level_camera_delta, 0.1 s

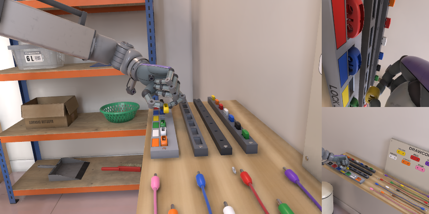R 3 164 558, 1 50 -87, 100 0 2, 0, tips 17 37 103, 19 59 104, 7 33 71, -7 29 64, -18 31 57. Base. Camera 212, -1 28 96, 100 5 0

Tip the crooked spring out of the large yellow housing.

R491502516486500501501t500502498i501495497m500500500r500500500l501500501 B500500500
